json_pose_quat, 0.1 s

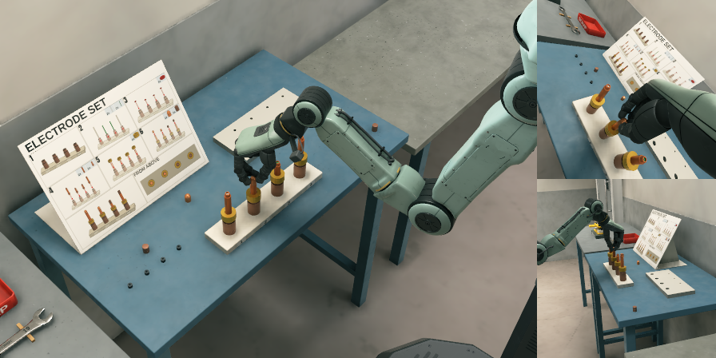R 594 157 142, 0 0 -100, 90 43 0, 0, tips 19 46 148, 32 72 150, 8 58 146, -13 52 67. Base. Camera -164 1037 1402, 43 -52 -74, -77 -63 0
{"arm": {"position": [0.594, 0.157, 0.142], "rotation": [0.000, -0.533, -0.846, 0.001], "gripper": 0.000, "thumb": [0.019, 0.046, 0.148], "index": [0.032, 0.072, 0.150], "middle": [0.008, 0.058, 0.146], "ring": [-0.013, 0.052, 0.067]}, "base": [0.000, 0.000, 0.000]}

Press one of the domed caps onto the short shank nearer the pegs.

{"arm": {"position": [0.594, 0.158, 0.145], "rotation": [-0.001, -0.532, -0.847, -0.001], "gripper": 0.001, "thumb": [0.019, 0.046, 0.147], "index": [0.032, 0.073, 0.150], "middle": [0.008, 0.060, 0.146], "ring": [-0.013, 0.051, 0.068]}}
